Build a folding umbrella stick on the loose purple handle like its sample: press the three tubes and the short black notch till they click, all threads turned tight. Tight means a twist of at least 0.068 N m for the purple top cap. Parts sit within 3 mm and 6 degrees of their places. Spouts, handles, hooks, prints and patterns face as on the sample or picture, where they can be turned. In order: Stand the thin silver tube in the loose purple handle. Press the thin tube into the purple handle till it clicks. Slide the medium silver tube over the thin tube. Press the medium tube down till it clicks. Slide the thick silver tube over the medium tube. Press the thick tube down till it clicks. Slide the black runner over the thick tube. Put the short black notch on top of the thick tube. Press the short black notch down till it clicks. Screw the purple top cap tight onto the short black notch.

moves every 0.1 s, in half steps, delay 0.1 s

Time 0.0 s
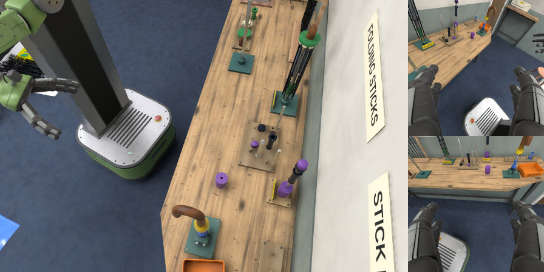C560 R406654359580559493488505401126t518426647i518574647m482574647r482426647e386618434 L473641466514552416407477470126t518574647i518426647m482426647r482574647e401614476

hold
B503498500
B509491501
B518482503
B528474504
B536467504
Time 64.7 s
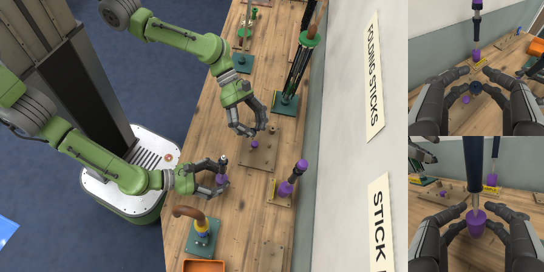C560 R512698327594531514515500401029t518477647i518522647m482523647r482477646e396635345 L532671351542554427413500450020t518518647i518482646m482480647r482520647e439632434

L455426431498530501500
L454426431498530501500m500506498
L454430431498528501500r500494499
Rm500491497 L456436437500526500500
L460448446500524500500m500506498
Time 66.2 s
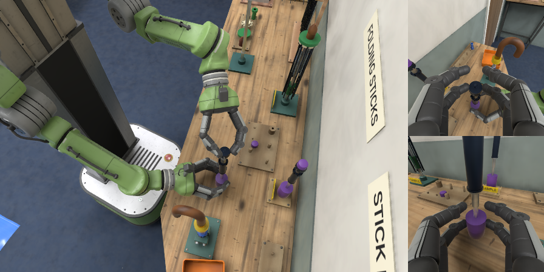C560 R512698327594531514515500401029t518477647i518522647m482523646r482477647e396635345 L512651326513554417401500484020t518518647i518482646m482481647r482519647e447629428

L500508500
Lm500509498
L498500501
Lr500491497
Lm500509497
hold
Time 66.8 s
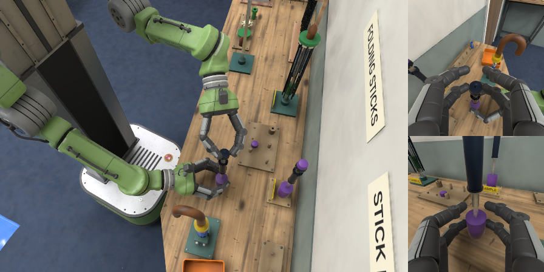C560 R512698327594531514515500401029t518477647i518522647m482523646r482477647e396635345 L512652326513554417401500484020t518518647i518482646m482481647r482519647e447630428

hold
L499502503
L499506503
L499510503m500509496r500490497
L498510501
Rr500509497 L498510501
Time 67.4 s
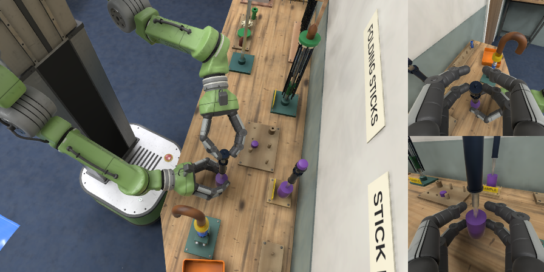C560 R512698327594531514515500401029t518477647i518522647m482523646r482477647e396635345 L512654326513554417401500484020t518518647i518482646m482481646r482519647e447630429

L498510501
Rm500490498 Lm500510497
L498502501
Lr500489497
hold
hold
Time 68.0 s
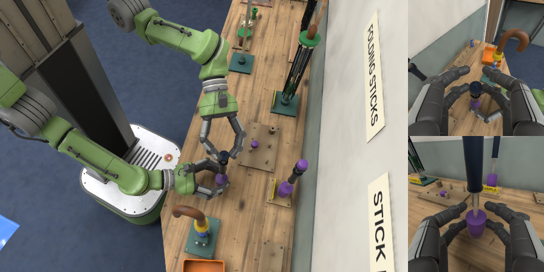C560 R512698327594531514515500401029t518477647i518522647m482523647r482477646e396635345 L512655326513554417401500484020t518518647i518482646m482481647r482519647e446630429

L498498501500502500500t500506500i500494500m500504498r500495497
Lt500507500m500502498r500497497
Lt500505500i500495500m500501498r500498497
Lm500501498r500499498
L499494503m500501499r500500499
Rm500491497 L499488503500498500500m500500499r500501500
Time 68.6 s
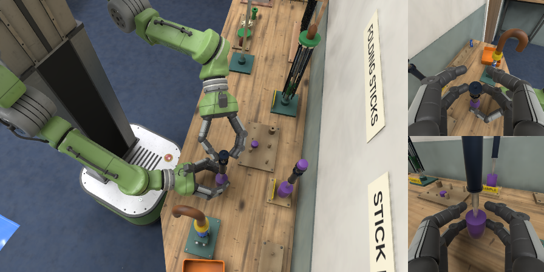C560 R512698327594531514515500401029t518477647i518522647m482523647r482477646e396635345 L512654326512554416401500485033t518524647i518476646m482479645r482520645e447630429

L498484501m500499500r500501501
Rr500510498 L498486501r500502501
L498490501m500498501r500503501
Lm500497502r500503501
hold
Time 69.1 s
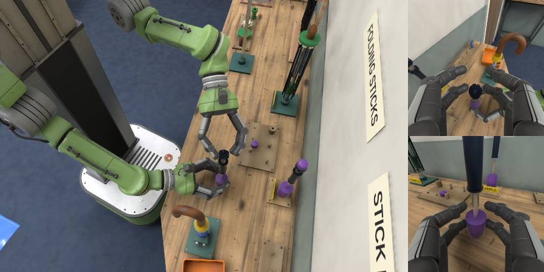C560 R512698327594531514515500401029t518477647i518522647m482523647r482477647e396635345 L512652326513554417401500484033t518524647i518476646m482477646r482523646e447630429

hold
hold
L500498500500502500500t500496500i500503500m500504500r500497500
Lt500491500i500509500m500509500r500491500
Lt500489500i500512500m500511500r500488500
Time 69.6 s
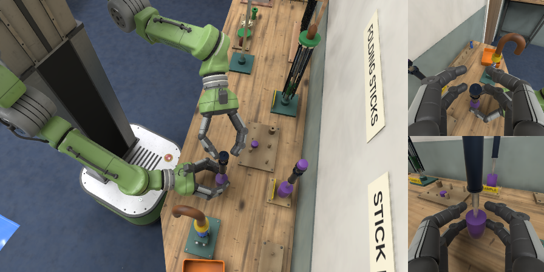C560 R512698327594531514515500401029t518477647i518522647m482523647r482477647e396635345 L512652326512554416401500485026t518520647i518479647m482479647r482521647e447629428

Lt500491497i500513496m500514495r500487496
Lt500498500i500501500m500502500r500499500
L498502501t500498500i500502500m500502500r500498500
L498508501t500487494i500518492m500518492r500482492
Rr500510497 L496514502500498500500t500499501i500500501m500500501r500500501
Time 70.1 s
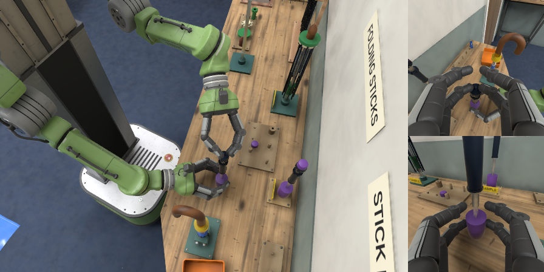C560 R512698327594531514515500401029t518477647i518522647m482523647r482477647e396635345 L512653326512554417401500485001t518509645i518492644m482492645r482509644e447630428

L497520504t500496499i500505498m500507498r500494498
L495528504t500505502i500494503m500495502r500504502
Rr500509497 L495536504m500495502r500504502
L495542504m500494503r500505503
L495542504t500501501m500494503r500506503
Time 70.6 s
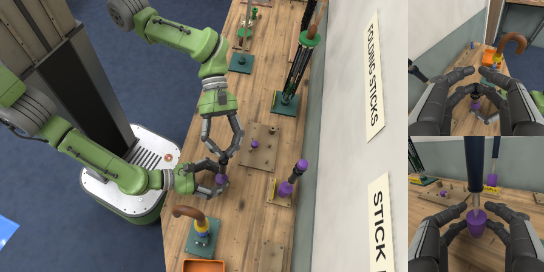C560 R512698327594531514515500401029t518477647i518522647m482524647r482478646e396635345 L512653326514551415401501484007t518512646i518489646m482491645r482509645e446630429

Rm500489497 Lm500493504r500507504
Lm500492504
Lr500508504
L495540504t500503500i500497500m500488504r500512504
L497530504t500509500i500491500m500480504r500519504
L496518502t500512500i500488500m500473503r500526504
Rr500508498 L498500501m500471503r500528504
